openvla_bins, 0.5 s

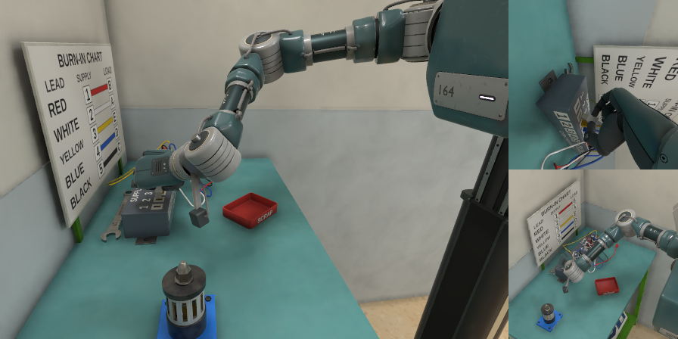R -210 38 636, -21 27 94, -98 -4 -21, 4, tips 19 33 107, 18 58 109, 7 45 62, -10 43 55, -22 43 50. Base. Camera 1194, 4 -92 -39

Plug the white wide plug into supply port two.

128 130 125 165 125 143 0 128 128 128 128 128 128 128 128 128 128 128 128 128 128 128 128 128 128
